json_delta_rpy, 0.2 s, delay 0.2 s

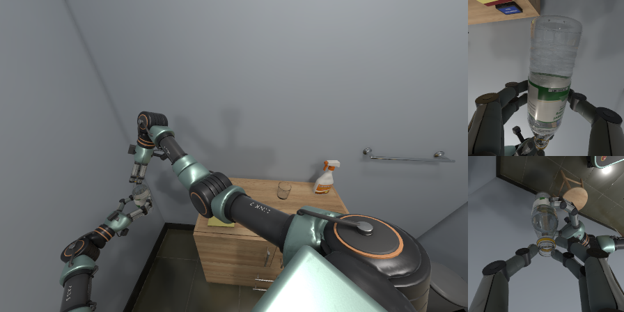R 706 -54 1226, 14 48 -86, -96 29 0, 22, tips 0 -20 145, 12 22 147, -12 15 146. L 708 -41 1108, 49 -87 -2, 87 48 4, 51, tips 0 36 145, 12 -31 146, -12 -32 146. Camera 124 -57 1645, 62 -53 -58, -65 -76 0

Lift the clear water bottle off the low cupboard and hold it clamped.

{"right": {"position": {"x": -2.1, "y": -30.2, "z": -1.4}, "rotation": {"roll": 0.0, "pitch": -0.4, "yaw": 0.2}, "grip": 0.57, "thumb": {"thumb_x": 0.0, "thumb_y": -4.1, "thumb_z": 0.0}, "index": {"index_x": 0.0, "index_y": 4.0, "index_z": 0.0}, "middle": {"middle_x": 0.0, "middle_y": 4.5, "middle_z": 0.0}}, "left": {"position": {"x": -0.1, "y": 0.9, "z": 0.1}, "grip": 0.28}}
